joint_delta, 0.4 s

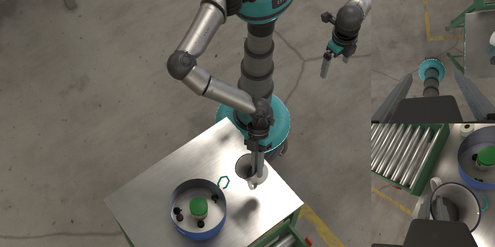R joints 94 69 -119 107 -135 62 -49, 456 -389 204, 45 -34 -82, -88 -34 -34, 9. L joints 112 8 -90 79 111 -98 72, 398 -54 438, 0 0 -100, 0 -100 0, 80. Torso joints 420. Camera 956 -901 1803, -43 24 -87, 58 81 -7

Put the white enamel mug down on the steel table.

R450300485431517647516491
